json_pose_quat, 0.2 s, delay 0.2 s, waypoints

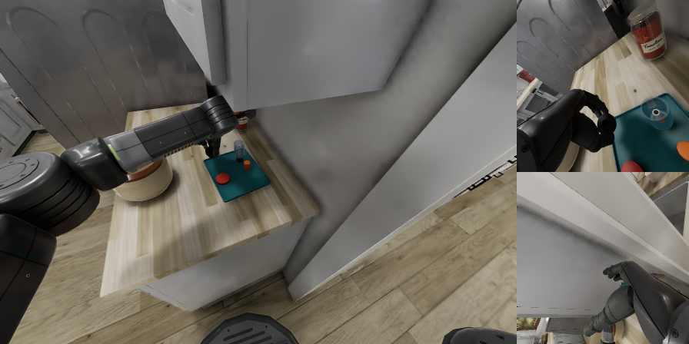R 250 -192 541, 79 61 -2, 56 -74 -37, 96, tips 15 -12 123, 21 106 124, 4 106 125, -13 107 122, -28 104 102. L 665 -14 80, 10 4 -99, -92 -37 -11, 35, tips 16 -21 124, 24 -71 125, 6 -71 125, -10 -42 56, -22 -42 51. Base. Camera 182 -26 460, 66 -22 -72, -26 -96 5
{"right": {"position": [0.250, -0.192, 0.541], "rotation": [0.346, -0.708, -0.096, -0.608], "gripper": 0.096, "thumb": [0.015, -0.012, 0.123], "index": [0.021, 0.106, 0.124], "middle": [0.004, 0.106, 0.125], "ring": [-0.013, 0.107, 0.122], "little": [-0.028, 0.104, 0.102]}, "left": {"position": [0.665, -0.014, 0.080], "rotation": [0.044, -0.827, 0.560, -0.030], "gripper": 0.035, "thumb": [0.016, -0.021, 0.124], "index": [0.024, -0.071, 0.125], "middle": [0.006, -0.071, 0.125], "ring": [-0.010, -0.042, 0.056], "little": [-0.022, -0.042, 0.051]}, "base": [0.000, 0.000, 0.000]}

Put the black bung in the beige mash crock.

{"right": {"rotation": [0.345, -0.708, -0.097, -0.608]}, "left": {"position": [0.656, 0.058, 0.128], "rotation": [0.128, -0.785, 0.598, -0.098], "gripper": 0.021, "thumb": [0.016, -0.035, 0.122], "index": [0.023, -0.064, 0.124], "middle": [0.006, -0.064, 0.124], "little": [-0.022, -0.041, 0.051]}}
